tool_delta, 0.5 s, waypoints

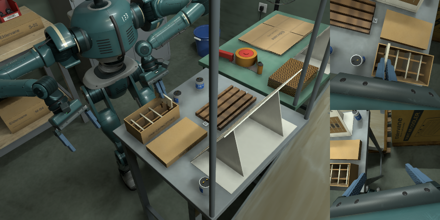R -356 709 649, 42 86 -28, -57 1 -82, 110. L -92 770 910, 27 92 -29, -74 0 -68, 5. Base. Camera 890, -7 69 72, 99 11 0

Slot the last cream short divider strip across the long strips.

R500500500 L500500510500503500495 B500500500
